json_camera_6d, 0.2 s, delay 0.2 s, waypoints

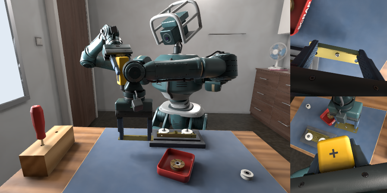R -80 -99 638, 35 85 -40, -88 15 -45, 42. L -32 128 537, 1 96 26, -100 -1 7, 79. Base. Camera 1147, -1 -96 -27
{"right": {"position": [-0.080, -0.099, 0.638], "rotation": [0.324, -0.510, -0.797, -0.880, 0.145, -0.451], "gripper": 0.042}, "left": {"position": [-0.032, 0.128, 0.537], "rotation": [-0.075, 0.263, -0.962, -0.997, -0.010, 0.075], "gripper": 0.079}, "base": [0.000, 0.000, 0.000]}

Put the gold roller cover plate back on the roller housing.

{"right": {"position": [-0.080, -0.100, 0.638], "rotation": [0.325, -0.510, -0.796, -0.881, 0.144, -0.451], "gripper": 0.029}, "left": {"position": [0.039, 0.105, 0.572], "rotation": [-0.063, 0.264, -0.962, -0.998, -0.007, 0.064], "gripper": 0.068}, "base": [0.000, 0.000, 0.000]}
